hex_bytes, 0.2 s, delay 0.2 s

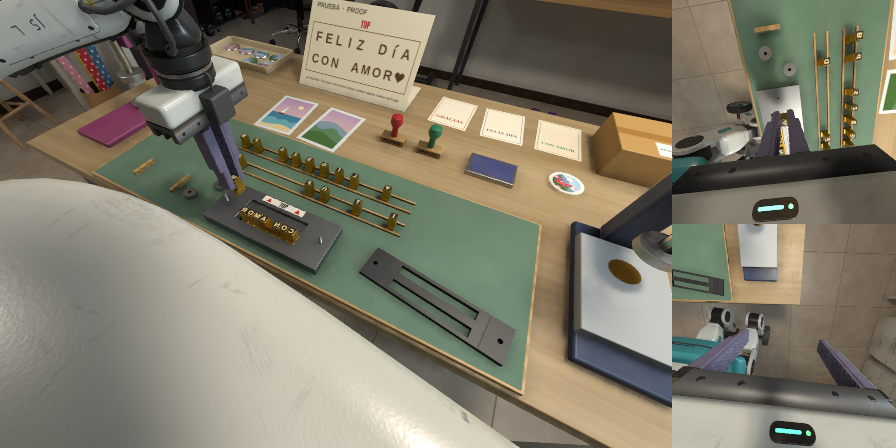R 390 140 -104, 0 100 0, 82 0 -58, 128. L -178 324 343, 0 100 1, 47 -1 88, 13. Base. Head 35 53. Camera 1179, 0 80 60, 100 0 0

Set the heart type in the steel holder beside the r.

8008008008008008000007FC7EE8B2800800800EFF800800800800800
